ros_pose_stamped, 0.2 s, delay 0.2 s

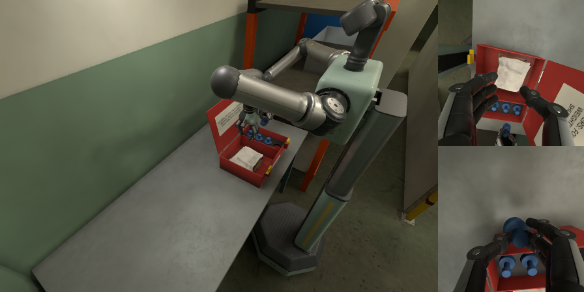R 467 -262 146, 0 -8 -100, -100 4 0, 13, tips 0 -4 142, 23 34 146, 0 27 147, -23 34 146. L 394 146 320, 0 0 -100, 99 14 0, 39, tips 0 24 145, 23 -31 147, 0 -33 146, -23 -30 146. Base. Camera 33 907 1016, 42 -59 -69, -82 -57 -1
right_pose: {position: {x: 0.4672, y: -0.2618, z: 0.1459}, orientation: {x: 0.690, y: -0.722, z: 0.030, w: 0.030}}
right_gripper: {position: 0.0126}
right_thumb: {thumb_x: 0.0000, thumb_y: -0.0037, thumb_z: 0.1419}
right_index: {index_x: 0.0230, index_y: 0.0339, index_z: 0.1463}
right_middle: {middle_x: 0.0000, middle_y: 0.0266, middle_z: 0.1466}
right_ring: {ring_x: -0.0230, ring_y: 0.0336, ring_z: 0.1465}
left_pose: {position: {x: 0.3945, y: 0.1460, z: 0.3198}, orientation: {x: 0.655, y: 0.755, z: 0.001, w: 0.001}}
left_gripper: {position: 0.0392}
left_thumb: {thumb_x: 0.0000, thumb_y: 0.0243, thumb_z: 0.1446}
left_index: {index_x: 0.0230, index_y: -0.0315, index_z: 0.1471}
left_middle: {middle_x: 0.0000, middle_y: -0.0326, middle_z: 0.1462}
left_ring: {ring_x: -0.0230, ring_y: -0.0297, ring_z: 0.1464}
base: {forward: 0.0000, left: 0.0000, turn_left: 0.000}

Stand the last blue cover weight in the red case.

right_pose: {position: {x: 0.4644, y: -0.2615, z: 0.1513}, orientation: {x: 0.684, y: -0.728, z: 0.029, w: 0.031}}
right_gripper: {position: 0.0000}
right_thumb: {thumb_x: 0.0000, thumb_y: 0.0047, thumb_z: 0.1380}
right_index: {index_x: 0.0230, index_y: 0.0342, index_z: 0.1463}
right_middle: {middle_x: 0.0000, middle_y: 0.0128, middle_z: 0.1428}
right_ring: {ring_x: -0.0230, ring_y: 0.0333, ring_z: 0.1465}
left_pose: {position: {x: 0.3948, y: 0.1464, z: 0.3201}, orientation: {x: 0.655, y: 0.755, z: 0.001, w: 0.002}}
left_thumb: {thumb_x: 0.0000, thumb_y: 0.0237, thumb_z: 0.1446}
left_index: {index_x: 0.0230, index_y: -0.0309, index_z: 0.1469}
left_middle: {middle_x: 0.0000, middle_y: -0.0325, middle_z: 0.1463}
left_ring: {ring_x: -0.0230, ring_y: -0.0304, ring_z: 0.1463}
base: {forward: 0.0000, left: 0.0002, turn_left: 0.000}
